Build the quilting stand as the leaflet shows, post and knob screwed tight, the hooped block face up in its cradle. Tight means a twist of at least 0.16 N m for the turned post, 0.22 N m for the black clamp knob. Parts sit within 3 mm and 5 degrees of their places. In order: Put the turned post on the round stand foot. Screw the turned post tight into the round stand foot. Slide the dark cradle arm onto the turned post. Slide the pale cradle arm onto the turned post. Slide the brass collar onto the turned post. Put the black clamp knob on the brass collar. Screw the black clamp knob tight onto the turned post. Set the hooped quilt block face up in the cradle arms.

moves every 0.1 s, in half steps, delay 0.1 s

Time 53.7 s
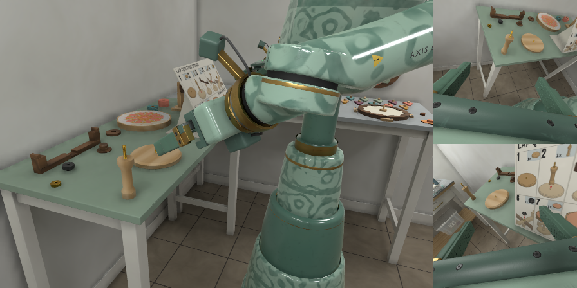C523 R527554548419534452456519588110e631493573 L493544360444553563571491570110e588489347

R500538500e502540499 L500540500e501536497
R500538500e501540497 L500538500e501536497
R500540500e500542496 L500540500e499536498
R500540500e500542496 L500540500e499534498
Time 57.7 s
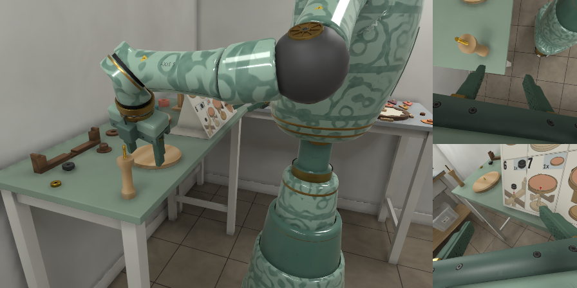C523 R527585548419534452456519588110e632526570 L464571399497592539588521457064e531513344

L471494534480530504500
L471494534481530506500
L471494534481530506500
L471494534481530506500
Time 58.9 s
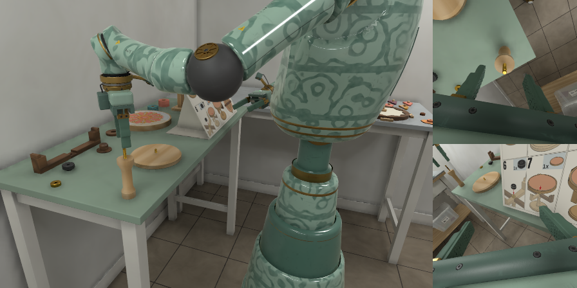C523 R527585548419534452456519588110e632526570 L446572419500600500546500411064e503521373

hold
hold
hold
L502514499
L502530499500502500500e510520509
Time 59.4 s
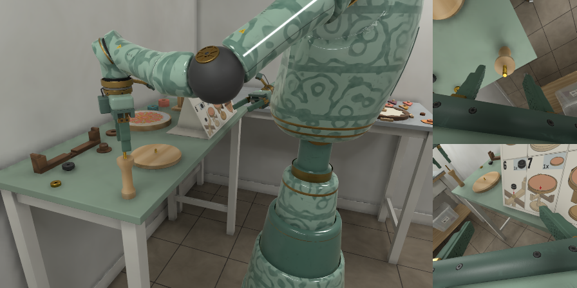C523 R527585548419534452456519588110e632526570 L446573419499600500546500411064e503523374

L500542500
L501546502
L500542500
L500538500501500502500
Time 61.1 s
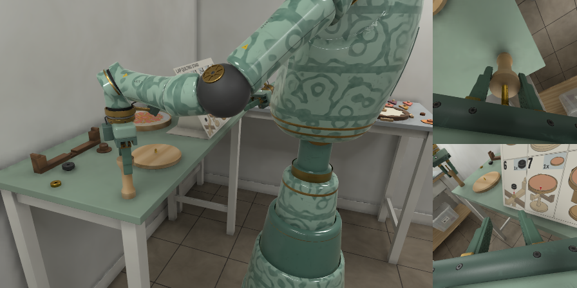C523 R528584548419534452456519588044e633526570 L446590419499600500545500411041e506530378

R491500489499500503500 L500484500
R479500476501502506500 L502470504
R466500462499504509500 L505460526500494500500
R454500448498504512500 L505460552500488500500
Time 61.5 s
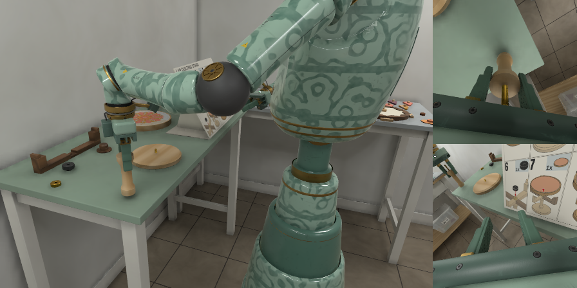C523 R525585545418533453456518588044e631528569 L446586419499600500545501411041e506529377

R444502439499504513500 L508470579500484500500
R438502431500506515500 L511480596499482498500
R436502427499506513500 L510482600500480500500
R436502427502504510500 L510482600500480500500
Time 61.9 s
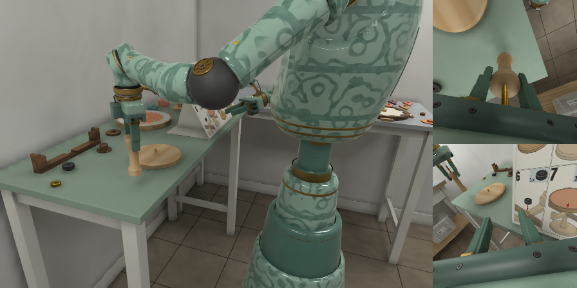C523 R513585532414523455458514589044e625540559 L448580435499600500555500417041e501528386

R435504425504504505500 L511484602500480500500
R435508425506504498500 L511484602501480502500
R435508425507502491500 L511482602503478501500
R435508425510500487500 L510484600502478499500e493492586
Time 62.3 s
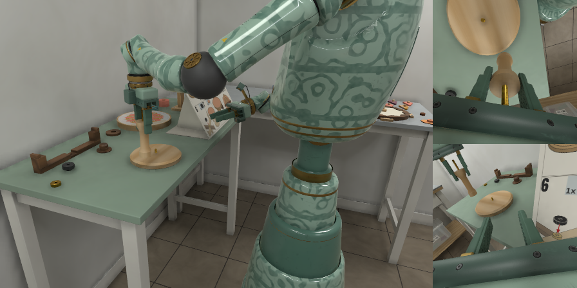C523 R498586515411521459460511591044e613549553 L450576457499600500568501426041e497527402

R439514433514502481500e348484578 L509492587500482500500
R443520437516502476500e350484540 L508502570501486502500
R445522432518498471500e357486507 L506516539501492502500
R444518430518498471500e371488479 L501524513
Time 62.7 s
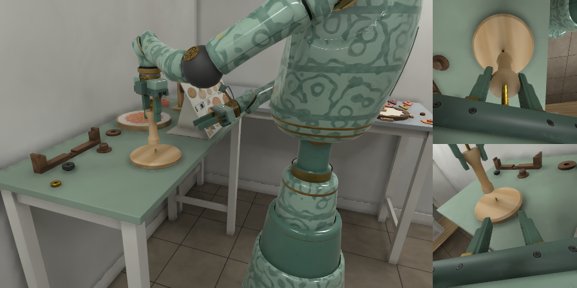C523 R484588499414535462462507592044e583548566 L452575477499600500578501437041e496525419

R452522438517500473500e395492464 L500518500
R465526454515500478500
R483530475510500487500
R496528491506502493500
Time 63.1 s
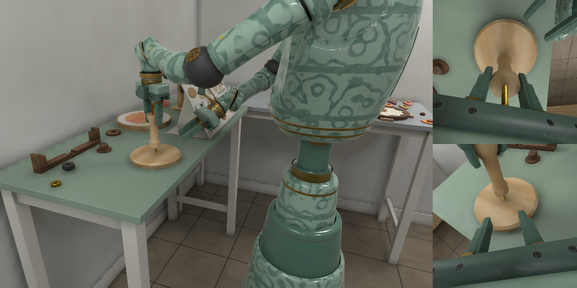C523 R472594485423555468463502593044e558546557 L452579479499600500578501438041e497526421

R502516499
hold
hold
hold
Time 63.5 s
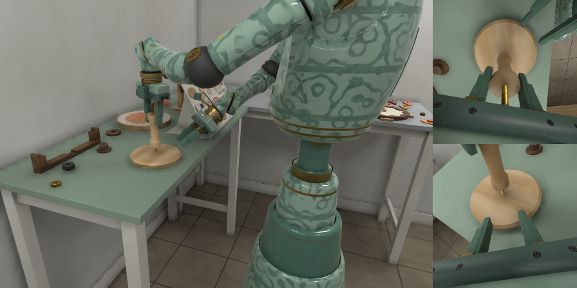C523 R472598485424558470464501593044e558547556 L452579479499600500578501438041e497526421

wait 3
R500498500
hold
R502498499
hold
hold
L502502499499500498500
L502504499500500496500
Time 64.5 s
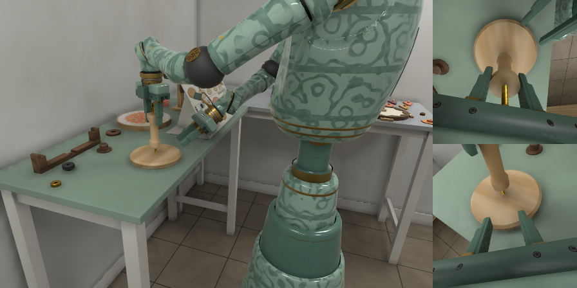C523 R473597485424557470464501593044e558547556 L452579478499600500578501438041e497526421

L502508499
R497500499 L500512500
R487506495 L500512500
R476514491 L502512499
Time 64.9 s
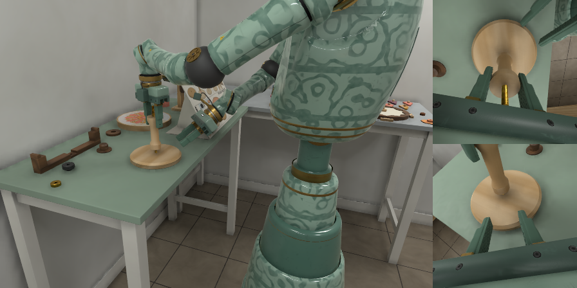C523 R472598485424557470464501593044e558547556 L452581478501600500578500438041e497526422

R477520492 L502514499
R484522494 L500512500
R492520497
R498516501 L502500499
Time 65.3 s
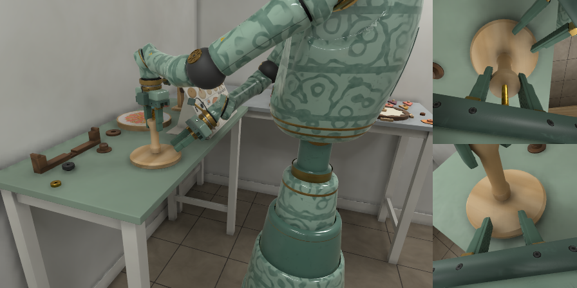C523 R467602483424557470464501593044e555547552 L452584479500600500578500438041e497527422

R500508500
R503508501
L500500500500500500500
hold
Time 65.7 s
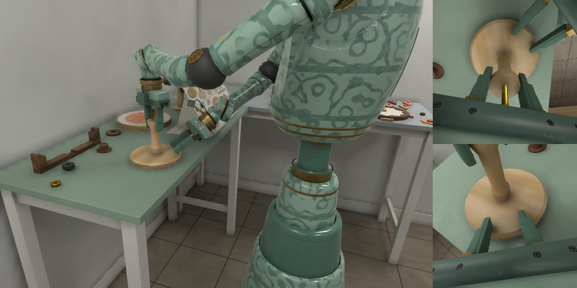C523 R467603483423557470463501593044e555547551 L452584479500600500578500438041e498527422

hold
L500500500500526500500
L500500500500556500500
L500500500502582499500
L500500500502600499500
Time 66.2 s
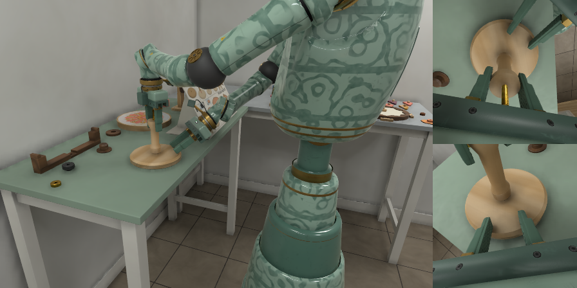C523 R467603483423557470463501593044e555548551 L452584478500600500564500423041e497527422

L500500500502606499500
L500500500503606501500
L500500500502606499500
L500500500504608498500
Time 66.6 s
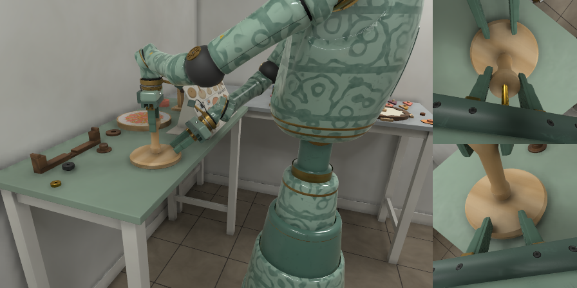C523 R467603483423557470463501593044e555548551 L452584478500600499491499400041e496526422

L500500500504608498500
L500500500504608498500
L500500500506608498500
L500500500505608496500
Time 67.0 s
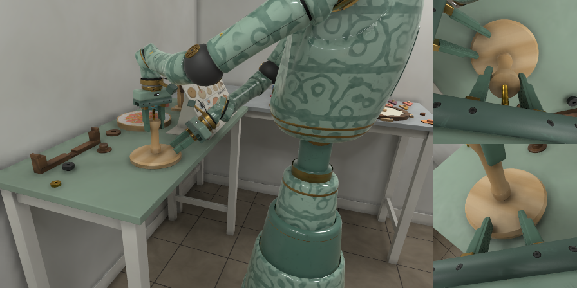C523 R467603483423557470463501593044e555548551 L452584478499600499421498439041e496525421

L502500499503608497500
L502500499503608497500
L502500499503608497500e493490499
L502500499501608497500
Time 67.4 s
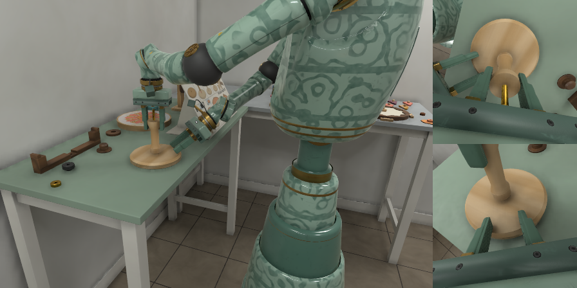C523 R467603483423557470463501593044e555548551 L452584478499600500401499517041e495524420

L502500499501606497500
L502500499501608497500
L502500499502608499500
L502500499502608499500
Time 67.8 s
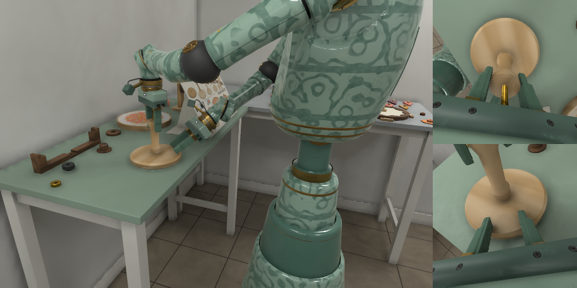C523 R467603483423557470463501593044e555547551 L452584479500600501445499583041e494523420

L502500499502608499500
L502500499503608501500
L502500499504608500500
L502500499504608500500
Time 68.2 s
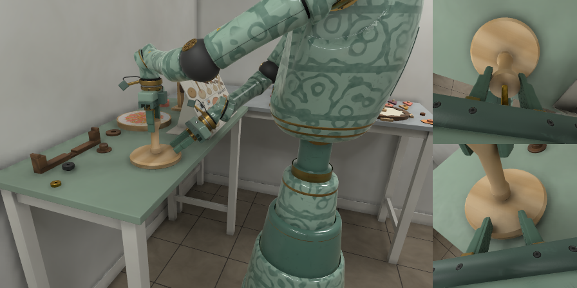C523 R467603483423557470463500593044e555547551 L452584478500600500533500594041e494522420

L502500499504608500500
L502500499506606498500
L502500499506588498500
L502500499503566497500
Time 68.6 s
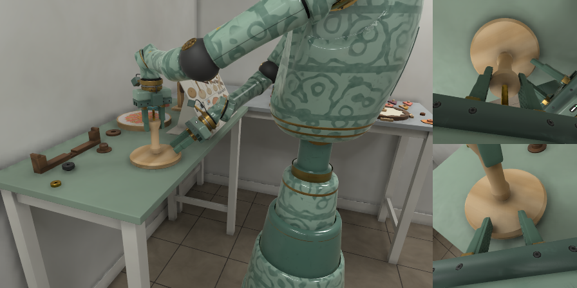C523 R467603483423557470463500593044e555547551 L452584479499600499587501550041e494522420

L502500499503536497500
hold
hold
L501502497499500498516
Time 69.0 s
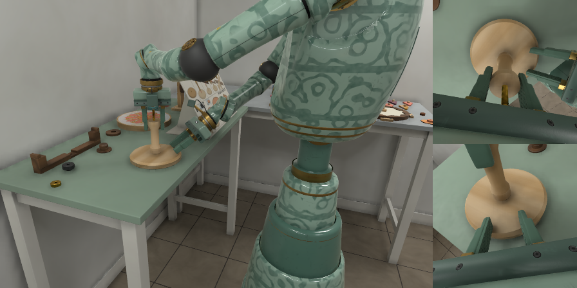C523 R467603483423557470463500593044e555547551 L452584479499600500598501520041e494522419

hold
L502500499
hold
L500498500500496500500
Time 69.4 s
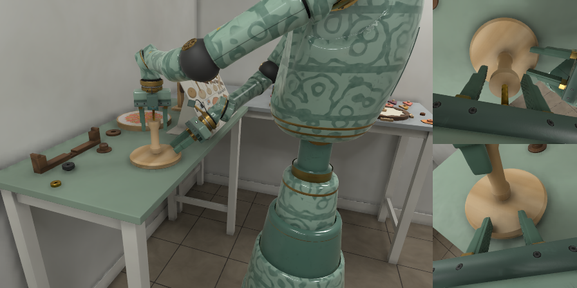C523 R467603483423557470463501593044e555547551 L452584478500600500598500520057e494522420

L498498501500484500500
L498496501500466500500
L500496500502436499500
L500498500501412497500
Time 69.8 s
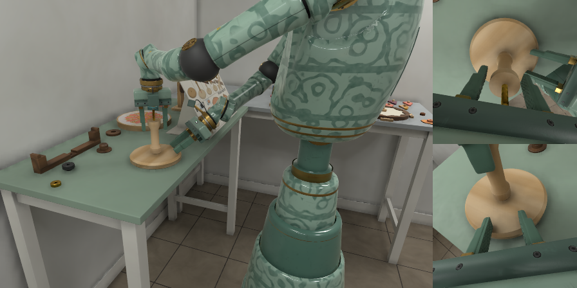C523 R467603483423557470463501593044e555547551 L452584478500600500594500533057e494522420

L500500500499400498500e497498499
L500500500498398501500
L500500500500398500500
L500500500500400500500
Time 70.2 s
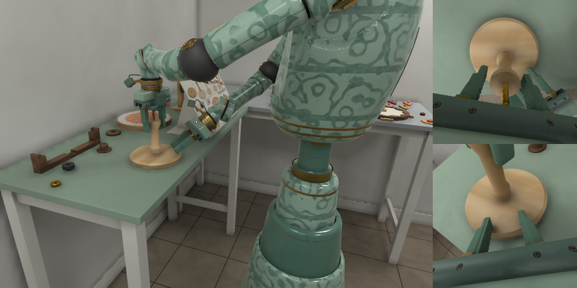C523 R467603483423557470463501593044e555547551 L452584478500600501549499587057e494522419

L500500500499400498500
L500500500499400498500
L500500500500398500500
L500500500500398500500
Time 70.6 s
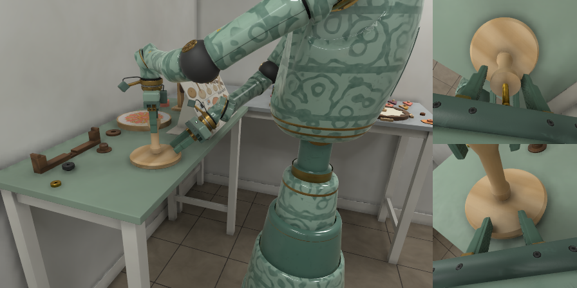C523 R467603483423557470463501593044e555547551 L452584478500600501475499597057e494523419

L500500500500400500500
L500500500499400498500
L498500501499398498500
L498500501500398500500
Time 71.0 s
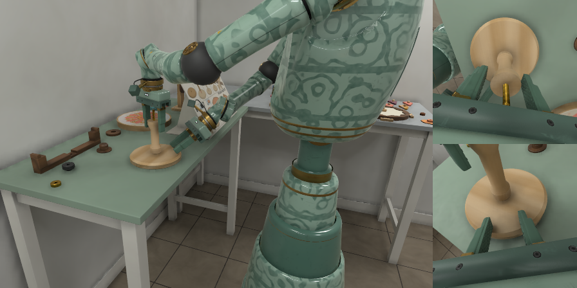C523 R467603483423557470463501593044e555547551 L452584478499600501415498552057e495524419

L500500500500398500500
L500500500500400500500
L500500500499400498500
L500500500499398498500
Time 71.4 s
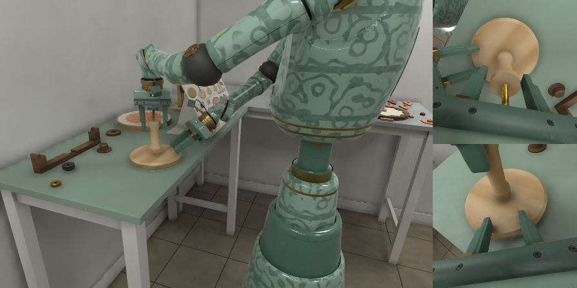C523 R467603483423557470463501593044e555547551 L452584478498600501403498477057e495525420

L500500500500398500500
L500500500500400500500
L502500499500400500500
L500500500500398500500
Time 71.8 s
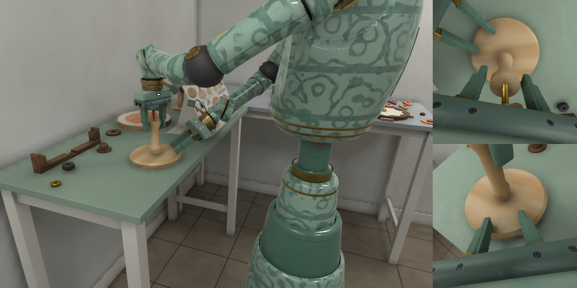C523 R467603483423557470463501593044e555547551 L452584478498600500446499416057e496526421

L500498500500398500500
L500500500499400498500
L500500500501400497500
L500500500500400500500
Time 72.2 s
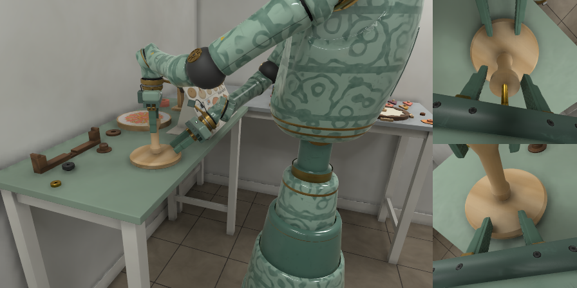C523 R467603483423557470463501593044e555547551 L452584478499600499520499402057e497527422

L500500500500398500500
L500500500500402500500e503502501
L500500500500416500500
L500498500500436500500
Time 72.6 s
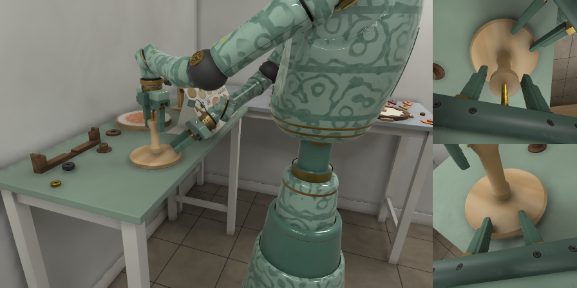C523 R467603483423557470463501593044e555547551 L452584478500600500582500443057e498528423

L500500500500464500500
hold
hold
hold
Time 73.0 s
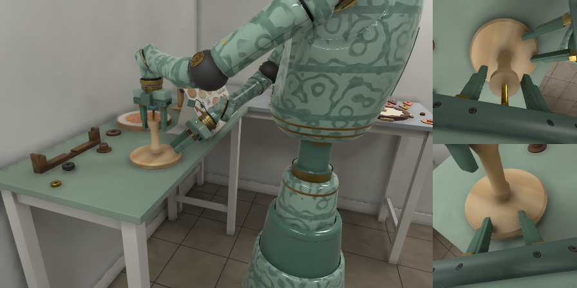C523 R467603483423557470463501593044e555547551 L452584478500600500596500471057e499528423

L500500500500500500460
L500500500500500500460
L500500500500500500460
L501500502500500500490
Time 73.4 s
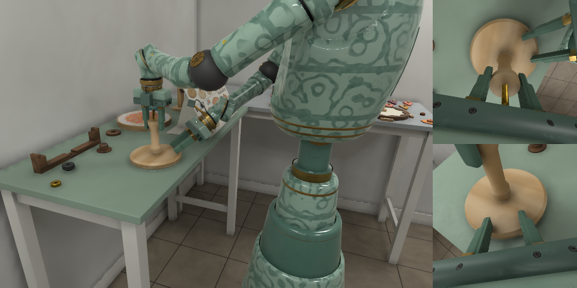C523 R467603483423557470463501593044e555547551 L452584478500600500596500471041e499528423

L501500502500516500490
L500500500500542500490
L500500500500568500500
L500500500500590500500
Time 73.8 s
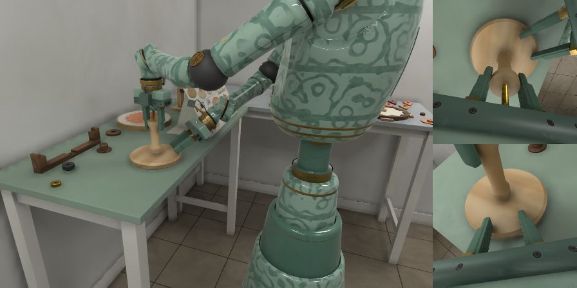C523 R467603483423557470463500593044e555547551 L452584478500600500590500457041e498528423

L500500500502602499500
L500500500502606499500
L500500500502608499500
L501500502502608499500
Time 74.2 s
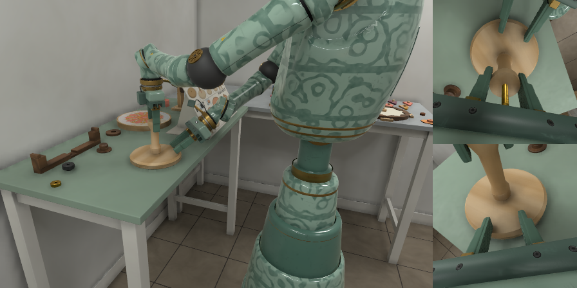C523 R467603483423557470463501593044e555547551 L452584478500600499538499407041e497527422

L501500502502606499500
L501500502502606499500
L501500502501608497500
L501500502501608497500
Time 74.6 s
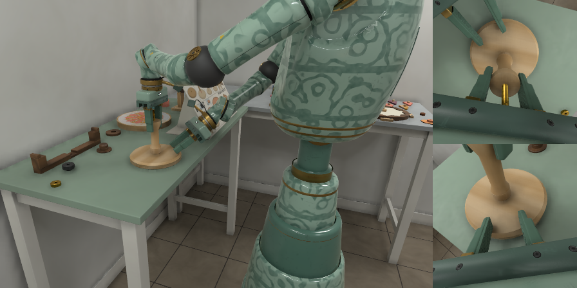C523 R467603483423557470463500593044e555547551 L452584478499600499458499409041e497526422

L500500500503606497500
L502500499503606497500
L502500499501606497500
L503500501501608497500
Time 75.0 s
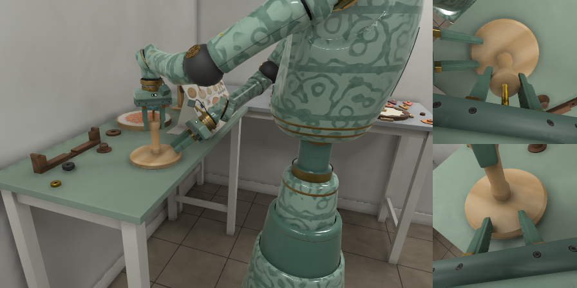C523 R467603483423557470463501593044e555547551 L452584478498600499405498468041e496525421

L503500501501608497500
L502500499500606496500
L502500499500606496500e491490499
L502500499499606498500
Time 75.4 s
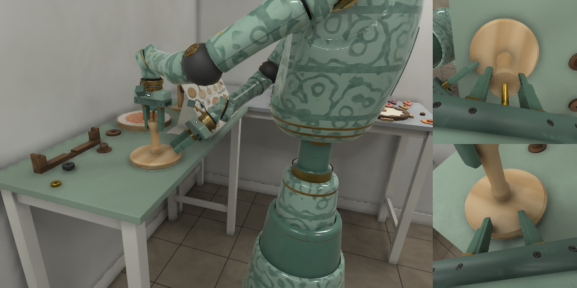C523 R467603483423557470463501593044e555547551 L452584478498600500412499548041e495524420

L502500499499606498500
L502500499499608498500
L502500499499608498500
L502500499499608498500
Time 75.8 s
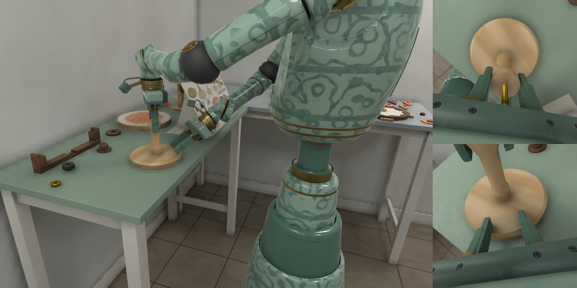C523 R467603483423557470463501593044e555548551 L452584478499600500474499597041e494523419

L502500499499608498500
L502500499500606500500
L502500499500608500500
L500500500500608500500
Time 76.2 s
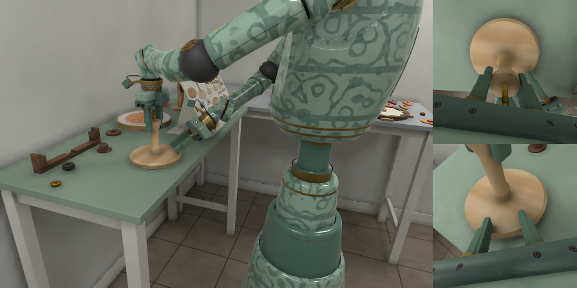C523 R467603483423557470463501593044e555548551 L452584478500600500553500585041e494522420

L500500500500596500500
L500500500502576499500
L500500500502550499500
L500500500500522500500
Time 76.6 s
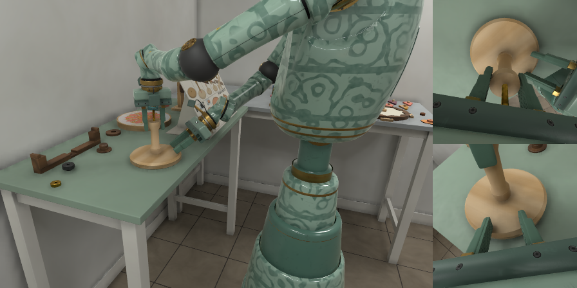C523 R467603483423557470463501593044e555548551 L452584478499600500595501530041e494522420

hold
hold
L500500500500500500516
hold
